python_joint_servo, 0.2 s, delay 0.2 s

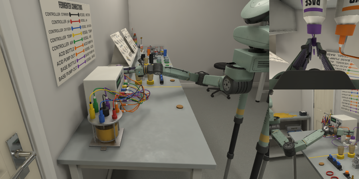R joints 82 74 -74 105 26 -38 -133, 884 -307 157, 98 -18 -11, 18 98 -1, 13. Torso joints 597. Base. Camera 692 969 528, 9 -92 -37, -100 -8 -4
arm.servo_j([1.433, 1.292, -1.298, 1.831, 0.461, -0.661, -2.315])
arm.gripper.move(0.013)
torso.move(0.597)
base.move(0.000, 0.000, 0.000)

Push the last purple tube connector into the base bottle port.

arm.servo_j([1.437, 1.273, -1.314, 1.829, 0.447, -0.653, -2.315])
arm.gripper.move(0.000)
